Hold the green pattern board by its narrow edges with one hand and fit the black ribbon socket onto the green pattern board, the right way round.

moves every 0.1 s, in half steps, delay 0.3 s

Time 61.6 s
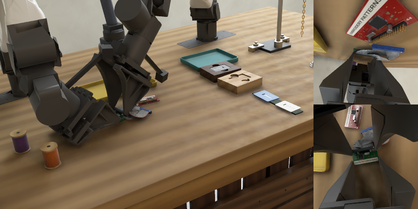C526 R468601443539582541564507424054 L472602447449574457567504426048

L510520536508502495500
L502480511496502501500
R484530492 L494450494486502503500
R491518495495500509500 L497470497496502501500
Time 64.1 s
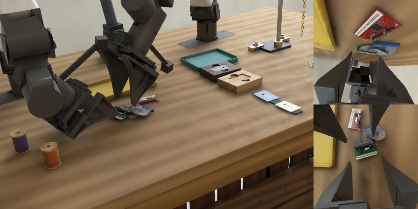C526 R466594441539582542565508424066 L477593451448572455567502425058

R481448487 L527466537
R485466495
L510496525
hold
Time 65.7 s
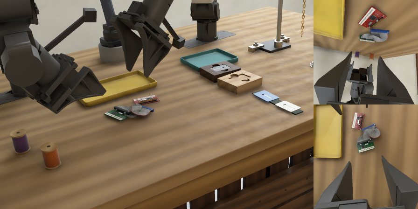C526 R463581438538584538565506424066 L484582458447571454567501425058

hold
hold
hold
hold
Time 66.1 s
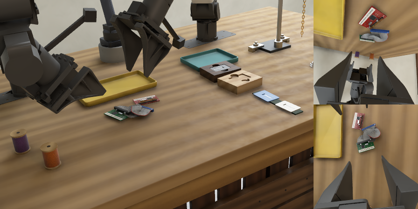C526 R463581438538584538565506424066 L484582458447571454567501425058

done
